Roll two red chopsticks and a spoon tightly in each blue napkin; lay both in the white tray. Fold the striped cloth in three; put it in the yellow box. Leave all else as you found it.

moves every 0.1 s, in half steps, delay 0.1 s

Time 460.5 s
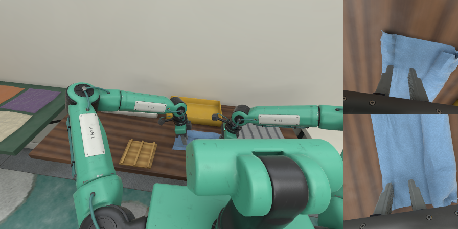C538 R566665401475597506516498599028e654579352 L525666409525597497515499599028e430584373

R504508465497502494500e496488496 L479508473500498506500e493492493
R503512469 L483512475500498506500e496492496
R501508482499500499500 L492508483e500498500
hold
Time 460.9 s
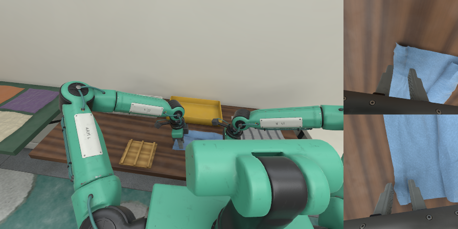C538 R567667394479598504518500598028e654577351 L520667403521598498513499599028e428582371

hold
hold
R500510494501502499500 L501510493500498500497
R500520494501504499500 L503520492500496500497
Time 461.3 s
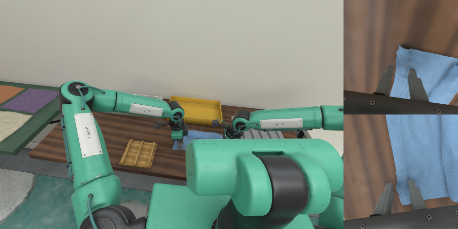C538 R567667393479598504518500598028e654577351 L520668402521598498513500599028e428581371

R500520497 L503520494
R500514497 L500516497
R500510497 L500510497
R500506497 L500504497
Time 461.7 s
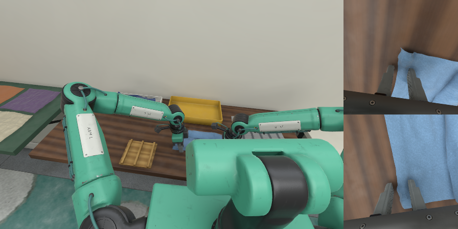C538 R567671393480598505520499598028e653578352 L520672402521598498511500599025e428583372

L499506499
hold
hold
R500504500497500500495 L500506500499500501496
R500504503497500500490 L500506503499500501491
